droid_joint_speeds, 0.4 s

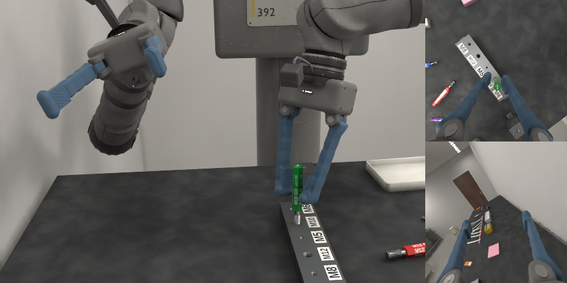R joints 20 21 -13 129 16 -73 -113, 637 -241 271, 100 0 -7, -2 -94 -34, 124. L joints 91 24 -99 107 -129 81 25, 519 -11 79, 25 -20 -95, -63 -77 0, 25. Camera 1231 -57 421, -93 -9 -35, -8 100 -4

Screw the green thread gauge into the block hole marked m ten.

[0.00, 0.00, 0.00, 0.00, 0.00, 0.00, 0.00, 0.00, 0.01, -0.46, -0.04, -0.29, -0.43, 0.96, 1.72, 0.80]
